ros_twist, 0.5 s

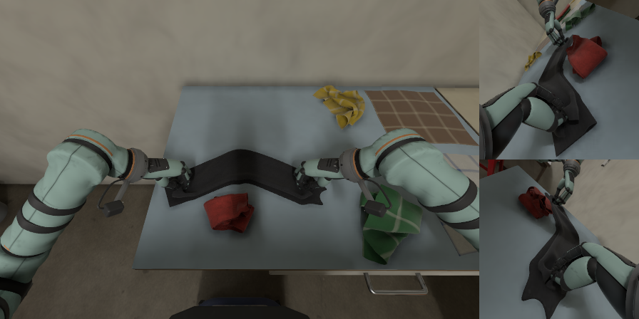R 449 -161 142, 3 4 -100, 47 88 5, 0, tips 14 39 102, 19 47 105, 5 46 104. L 449 144 142, 3 -5 -100, -47 88 -6, 0, tips 13 -38 102, 19 -47 105, 5 -46 104. Base. Head 0 38. Camera 226 0 567, 58 0 -82, 0 -100 0

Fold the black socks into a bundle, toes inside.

right_twist: {linear: {x: -0.005, y: -0.007, z: -0.001}, angular: {x: 0.00, y: 0.00, z: 0.00}}
right_gripper: {position: 0.009}
right_thumb: {thumb_x: -0.009, thumb_y: -0.071, thumb_z: 0.034}
right_index: {index_x: 0.003, index_y: 0.050, index_z: 0.021}
right_middle: {middle_x: 0.000, middle_y: 0.028, middle_z: 0.013}
left_twist: {linear: {x: -0.004, y: 0.008, z: 0.000}, angular: {x: 0.00, y: 0.00, z: 0.00}}
left_gripper: {position: 0.008}
left_thumb: {thumb_x: -0.009, thumb_y: 0.070, thumb_z: 0.032}
left_index: {index_x: 0.003, index_y: -0.047, index_z: 0.020}
left_middle: {middle_x: -0.002, middle_y: -0.030, middle_z: 0.012}
cmd_vel: {linear: {x: 0.000, y: 0.000}, angular: {z: 0.000}}
head: {pan: 0.00, tilt: 0.00}
